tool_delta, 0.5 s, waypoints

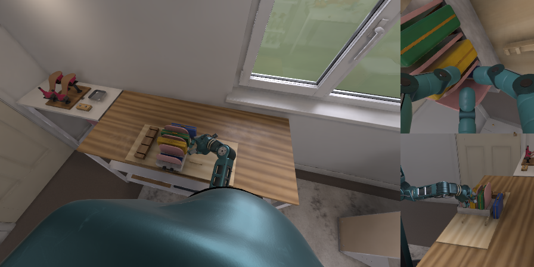R -47 710 376, -62 77 15, 17 32 -93, 17, tips 0 -17 152, 14 8 152, -15 8 152. Base. Camera 1593, 0 83 56, 100 0 0

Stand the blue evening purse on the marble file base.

R585373494506503490538t500481500i517510500m484510500
